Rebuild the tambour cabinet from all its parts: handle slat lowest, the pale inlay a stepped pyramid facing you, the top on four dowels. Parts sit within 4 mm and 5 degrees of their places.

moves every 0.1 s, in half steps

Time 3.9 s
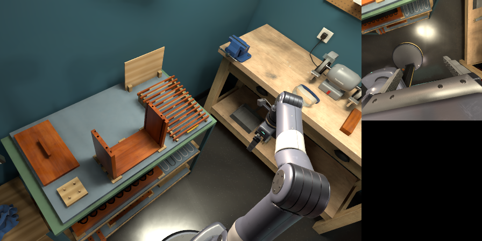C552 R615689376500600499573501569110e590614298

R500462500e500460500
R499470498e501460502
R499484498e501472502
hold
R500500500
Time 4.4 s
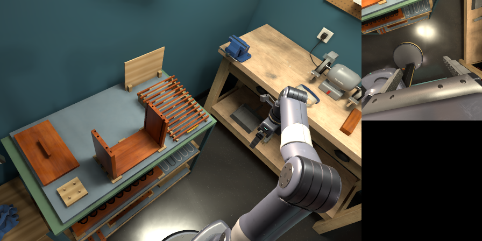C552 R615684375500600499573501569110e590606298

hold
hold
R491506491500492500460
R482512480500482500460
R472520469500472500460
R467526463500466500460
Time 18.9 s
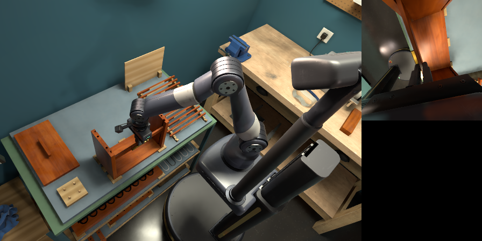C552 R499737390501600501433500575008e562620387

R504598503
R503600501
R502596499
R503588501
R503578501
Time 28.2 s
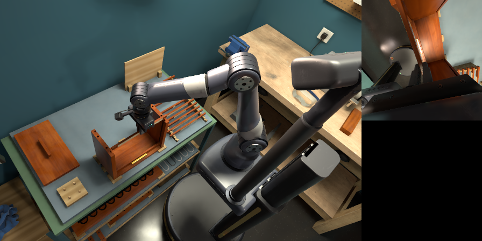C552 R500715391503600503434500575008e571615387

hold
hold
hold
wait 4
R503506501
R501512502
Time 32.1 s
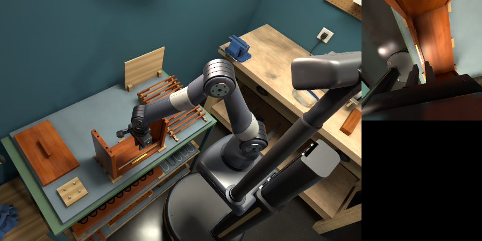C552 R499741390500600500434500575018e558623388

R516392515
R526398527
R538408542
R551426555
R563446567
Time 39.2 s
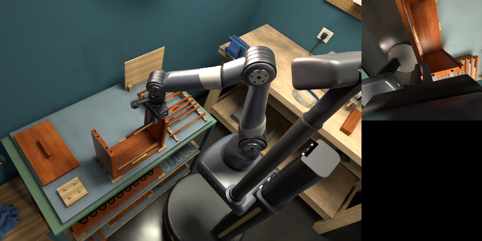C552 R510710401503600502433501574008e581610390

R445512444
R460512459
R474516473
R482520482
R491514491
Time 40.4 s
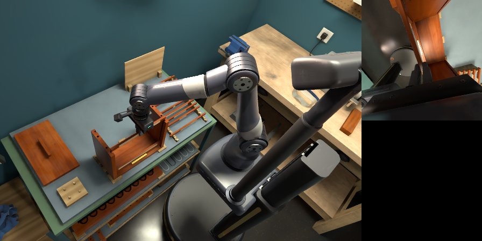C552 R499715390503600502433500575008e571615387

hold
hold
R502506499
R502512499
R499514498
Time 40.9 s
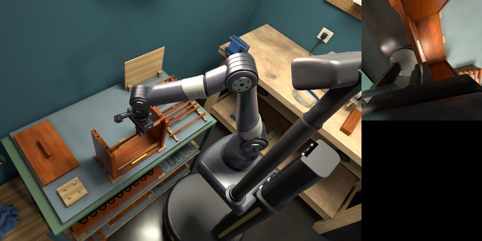C552 R499717390503600502433500575008e570615387

R499516498
R500520500
R503526501497500504500
R503534501
R504546503
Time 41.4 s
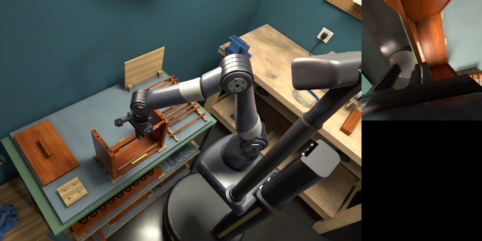C552 R499725390501600501433500574008e567617387

R503562501
R503574501
R503582501
R503582501
R503584501
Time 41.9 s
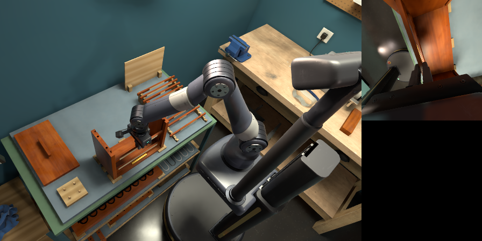C552 R499746390502600501433501575008e556624388

R503580501
R503570501499500503500
R503554501
R503538501
R502524499
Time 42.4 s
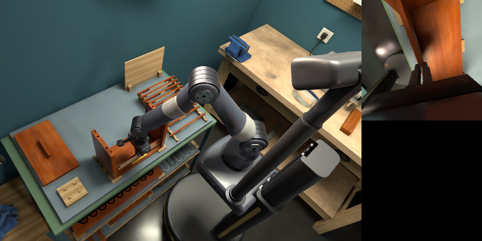C552 R499762390501600500433500575008e547633388

R502510499
hold
hold
R503500501500500500510
hold
hold
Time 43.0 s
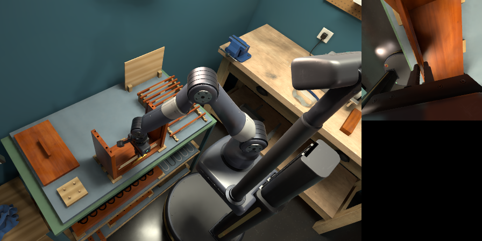C552 R499763390501600501433500575017e546634388

hold
R502484499
R502460499
R503432501
R503410501
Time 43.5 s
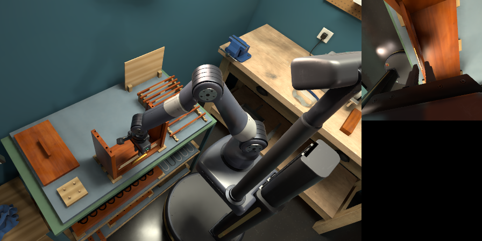C552 R499755390500600500433500575018e550630388

R502396504
R502390508
R504394518
R505398529
R508406545
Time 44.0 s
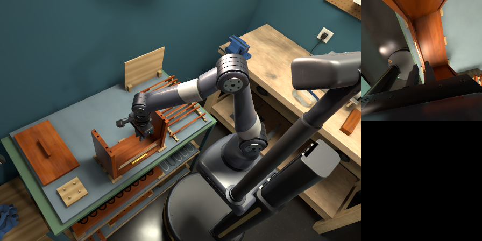C552 R500726394500600500433500574018e567617389

R511418564
R513436583
R513458598
R514480604
R516492608500500500500
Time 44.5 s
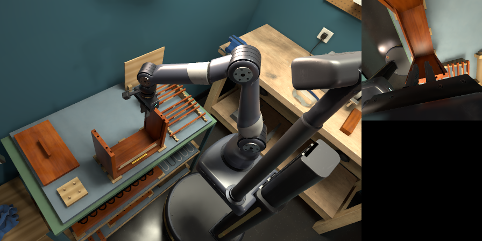C552 R503712416500600500433500574018e574614397

R518498607
R518500607
R516500608
R517500609
R516500608
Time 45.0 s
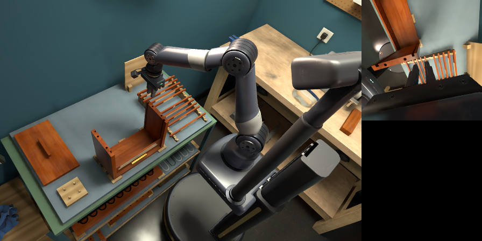C552 R507712445500600499433501574018e573617408

R518498607
R517502605
R518510607
R518522602
R519532600
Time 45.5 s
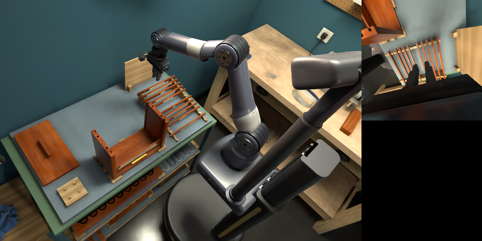C552 R511714474500600499433501575018e570624423

R519548591
R519564582
R518578569
R515586555
R515594540
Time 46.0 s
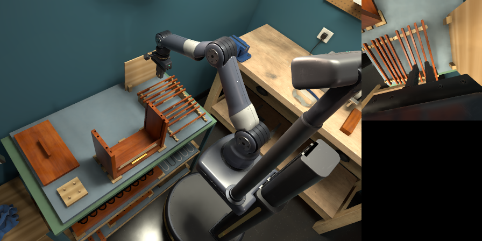C552 R516733495500600499433501575018e566638438

R512598525
R511588515
R508564507
R505538502
R504516500
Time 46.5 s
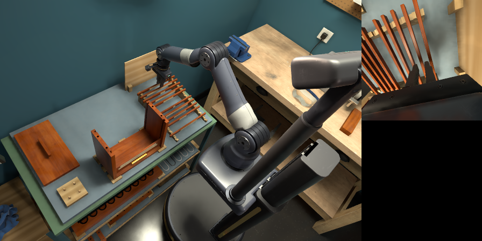C552 R518753499500600499433501575018e563648445

hold
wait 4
R501498497
hold
R501498497
hold
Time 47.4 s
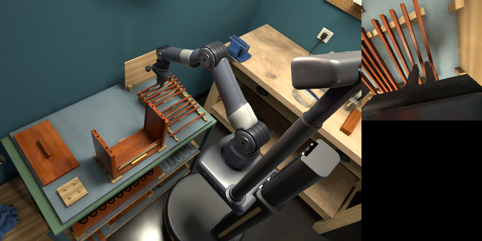C552 R518753499500600500433500575018e563648445

hold
R502514499
R502528499
R502534499
R502528499
R502516499
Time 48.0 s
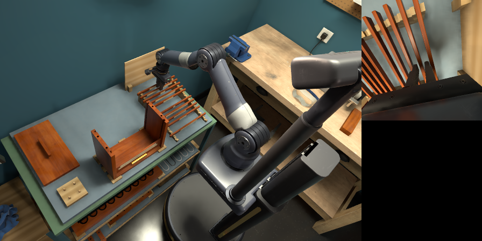C552 R518760499500600500433500575018e562651447

hold
hold
R502498499500500500482
hold
hold
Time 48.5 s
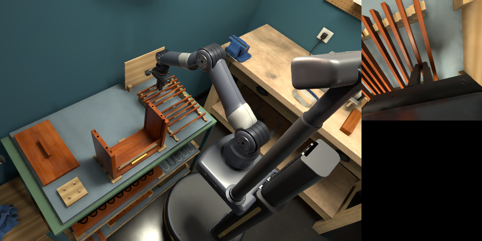C552 R518761499500600499433501575009e561652447

hold
hold
hold
R504476498
R505452496
R511436486
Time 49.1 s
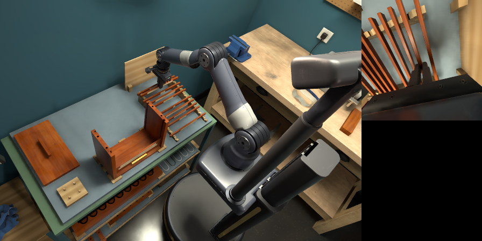C552 R518754498500600500433500575008e563649446

R519430475
R528418462
R535408452
R537406447
R538406444
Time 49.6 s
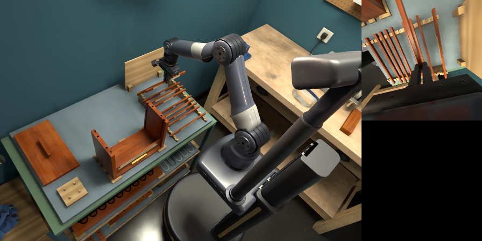C552 R526731486500600500433500575008e572630434

R532410436
R525414426
R513424416
R503438408
R490452401499500498500
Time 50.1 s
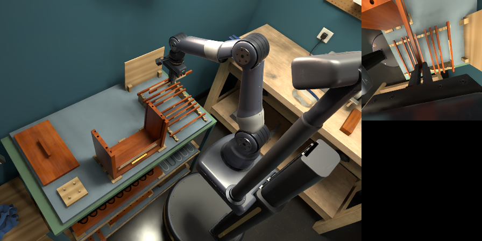C552 R530711465500600500433500575008e583615415

R479468397
R469484393
R462494392500500500500
R458500394
R456502395500500500500
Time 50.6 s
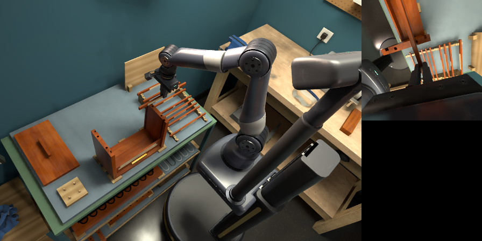C552 R520709436501600501433500575008e585610402

R457504396
R457504396
R457506396499500498500
R457506396
R457506396
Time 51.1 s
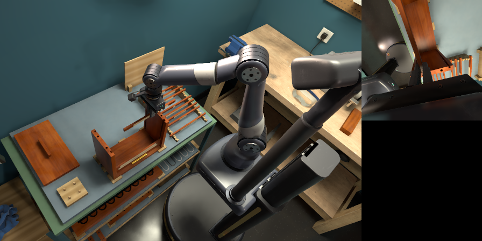C552 R508710408503600502433501575008e579611394

R460506402
R466510421
R476512441500500500500
R485516460
R490518474
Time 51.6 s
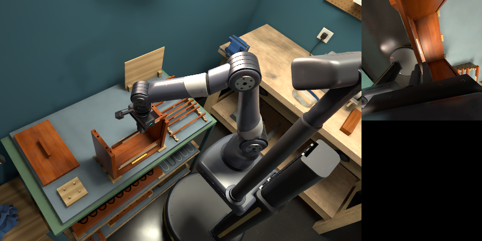C552 R500714391503600502434500575008e572614387

R496512487
R498504496
hold
hold
R503498501
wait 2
R504498503
hold
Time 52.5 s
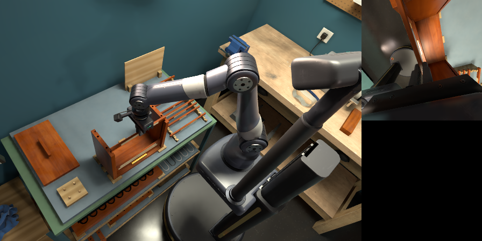C552 R499715390503600502433501575008e571615387

hold
hold
R502506499
R500514500
R499516498
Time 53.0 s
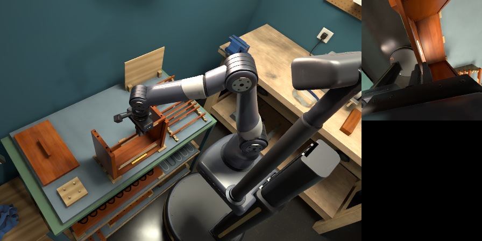C552 R499717390503600502433501575008e570615387

R499516498
R502520499499500503500
R503526501497500504500
R504538503
R503552501
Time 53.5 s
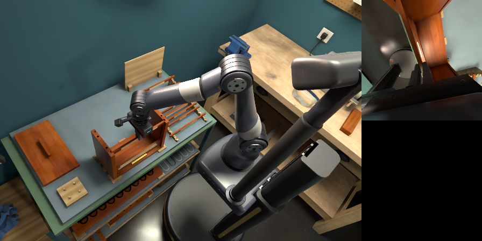C552 R499725390502600501433501575008e567617387

R503572501499500503500
R503586501
R503590501
R503590501
R503582501
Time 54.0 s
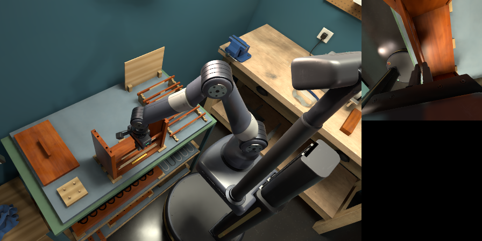C552 R499749390501600500433500575008e555625388

R503570501
R503548501
R503528501
R503512501
hold
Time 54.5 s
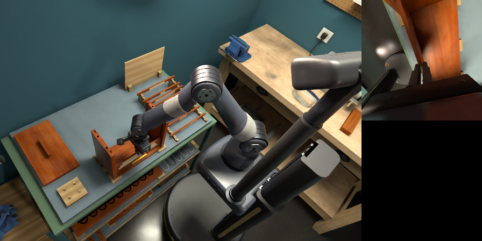C552 R499758390501600500433500575008e548632388

R502500499
hold
hold
R503500501498500501510
hold
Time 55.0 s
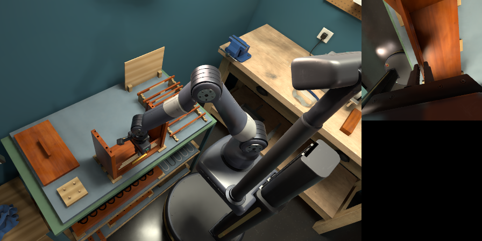C552 R499759390500600500433500575017e548632388

hold
R502498499
R502494499
R502470499
R503442501
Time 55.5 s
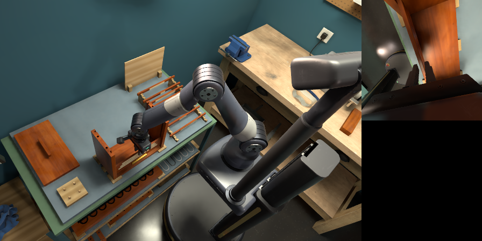C552 R499754390500600500433500575018e550630388

R503416501
R502398504
R507388510
R514388520
R521396534
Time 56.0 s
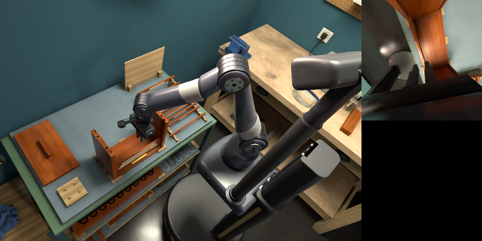C552 R501727393500600500433500575018e566618389

R526406550
R537424569
R547446584
R553470592
R556488598
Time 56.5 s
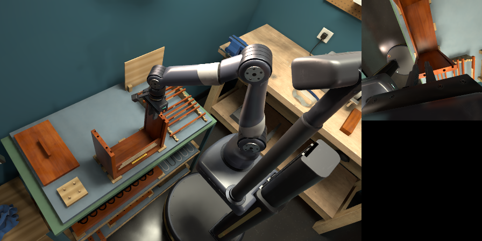C552 R512712413500600499433501575018e581610394

R556498599
R557500601
R556502599
R556506599
R556514599
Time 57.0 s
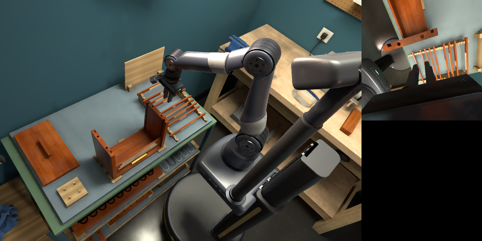C552 R528712440500600499433501575018e588609401

R555526596
R553542592
R549556583
R543574572
R537588558
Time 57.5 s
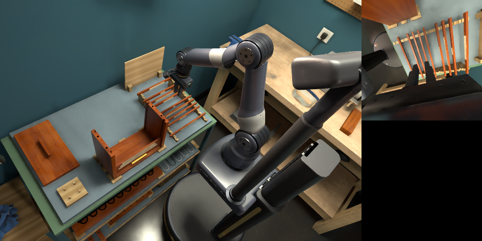C552 R540727462500600499433501575018e586613414

R530600543
R522606532
R516610519502500499500
R511604510
R507582505
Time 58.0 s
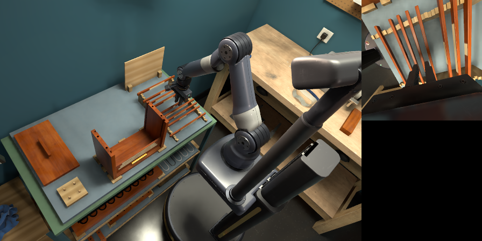C552 R545755468501600499433501575018e576626431

R506558504
R504528500
R502508499
hold
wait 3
R501500497
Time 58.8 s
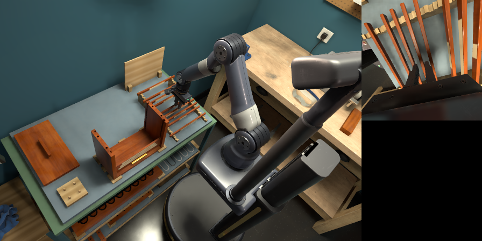C552 R545760469500600499433501575018e573630435

hold
hold
hold
R502514499
R502530499
R500534500
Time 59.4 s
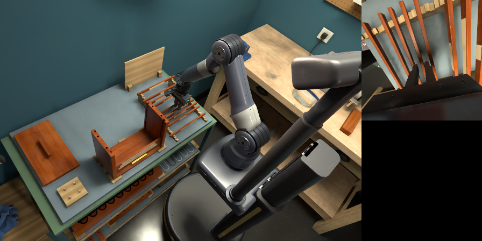C552 R545764468501600499433501575018e571632437

R500528500
R502518499
hold
hold
R502498499500500500482
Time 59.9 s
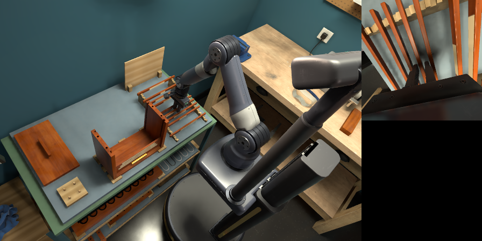C552 R545768468500600499433501575018e570635439

hold
hold
hold
hold
hold
R502476499
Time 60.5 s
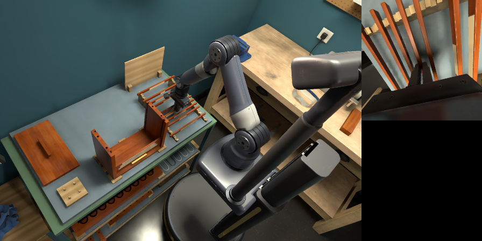C552 R545768468501600499433501575008e570635439

R504454498
R505438493
R506430488
R507414483
R512402479500500500500
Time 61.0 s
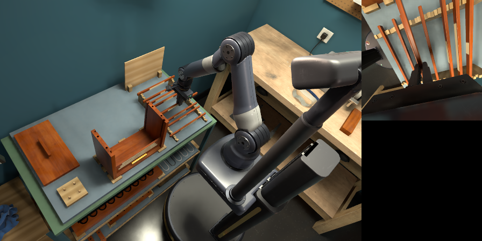C552 R546748466500600500433501575008e577624429

R513394476
R512396474
R505398469
R499402461
R487410449
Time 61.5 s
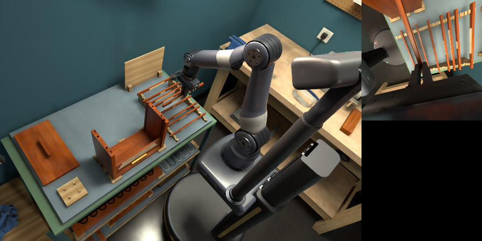C552 R547721457500600500433500575008e591611411

R477420438
R463438427
R452456419500500500500
R444476416
R439490414
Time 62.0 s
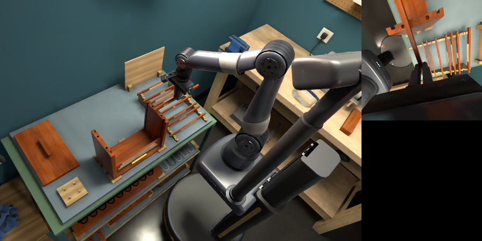C552 R535709436501600501434500575008e596607398

R436498413499500498500
R437504415
R435506416
R434506414
R435506416
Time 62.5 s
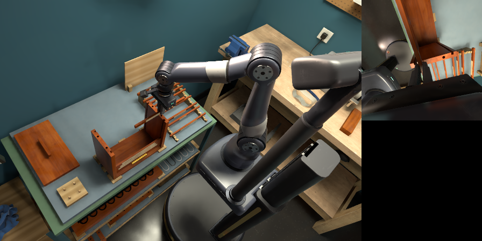C552 R518709413502600501434501575008e588608394

R435508416500500500500
R438510417
R442510421
R452512437
R467514454
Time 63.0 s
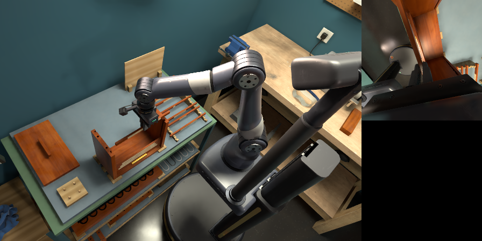C552 R502712394503600502434501575008e575613389

R479516470500500500500
R486518480
R493512490
R499502498
hold
hold
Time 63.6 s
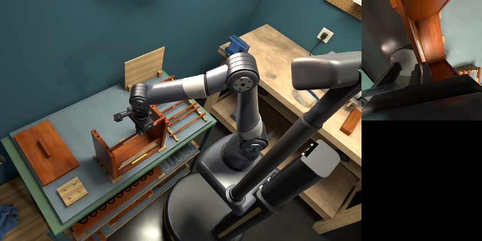C552 R499715390503600502434501575008e571615387

hold
hold
hold
R504500503
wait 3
R500504500
R499512498
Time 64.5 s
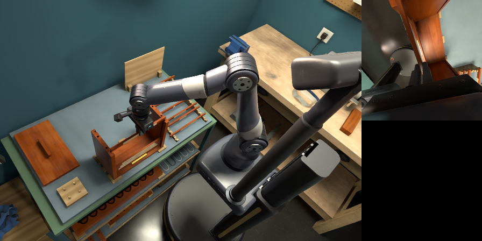C552 R499716390503600502434501575008e571615387

R499516498
R502516499
R502518499499500503500
R503524501498500505500
R503536501
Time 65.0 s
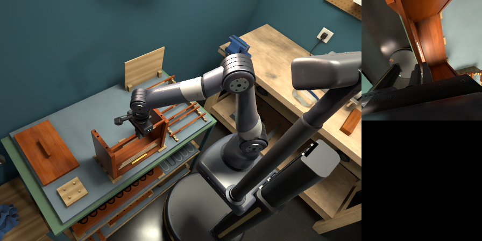C552 R499722390501600501434500575008e568616387

R503548501498500501500
R503564501
R503578501
R503584501
R503582501499500503500
